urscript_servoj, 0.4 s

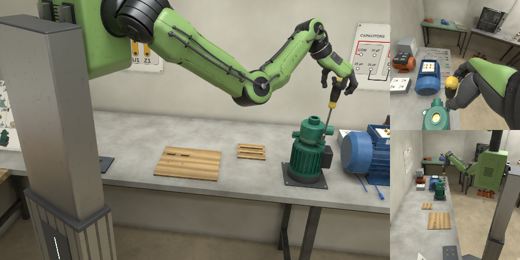R joints 40 35 78 -93 77, 615 -503 381, 35 6 -93, 6 -100 -4, 56, tips 15 11 124, 24 82 125, 6 82 126, -10 41 66. Torso joints 923. Base. Camera -530 -760 767, 72 52 -46, 60 -80 2
servoj([0.6961, 0.6043, 1.3699, -1.6213, 1.3471])
rq_move(105)
set_thumb([0.015, 0.011, 0.124])
set_index([0.024, 0.082, 0.125])
set_middle([0.006, 0.082, 0.126])
set_ring([-0.010, 0.041, 0.066])
set_torso([0.923])
set_base([0.000, 0.000, 0.0000])

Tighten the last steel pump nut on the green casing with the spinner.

servoj([0.7665, 0.5912, 1.2647, -1.5797, 1.0437])
set_middle([0.006, 0.082, 0.125])
set_base([0.000, 0.000, 0.0002])
